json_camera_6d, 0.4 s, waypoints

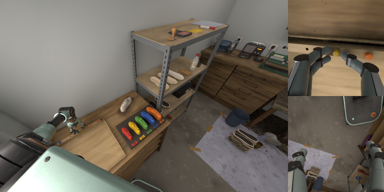R 308 559 493, 10 71 69, -87 -28 41, 126, tips 0 -75 146, 12 74 147, -12 74 147. L -533 279 840, -7 74 67, 77 -39 50, 21, tips 0 20 145, 12 -19 146, -12 -19 147. Base. Camera 1680, 0 -70 -72
{"right": {"position": [0.308, 0.559, 0.493], "rotation": [-0.484, 0.643, -0.593, -0.870, -0.279, 0.407], "gripper": 0.126, "thumb": [0.000, -0.075, 0.146], "index": [0.012, 0.074, 0.147], "middle": [-0.012, 0.074, 0.147]}, "left": {"position": [-0.533, 0.279, 0.840], "rotation": [-0.630, -0.556, 0.542, 0.773, -0.386, 0.503], "gripper": 0.021, "thumb": [0.000, 0.020, 0.145], "index": [0.012, -0.019, 0.146], "middle": [-0.012, -0.019, 0.147]}, "base": [0.000, 0.000, 0.000]}

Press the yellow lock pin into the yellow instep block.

{"right": {"position": [0.308, 0.559, 0.492], "rotation": [-0.484, 0.644, -0.593, -0.870, -0.280, 0.406], "gripper": 0.126, "thumb": [0.000, -0.075, 0.146], "index": [0.012, 0.074, 0.147], "middle": [-0.012, 0.074, 0.147]}, "left": {"position": [-0.533, 0.283, 0.843], "rotation": [-0.630, -0.558, 0.540, 0.773, -0.385, 0.504], "gripper": 0.022, "thumb": [0.000, 0.019, 0.145], "index": [0.012, -0.019, 0.146], "middle": [-0.012, -0.019, 0.147]}, "base": [0.000, 0.000, 0.000]}
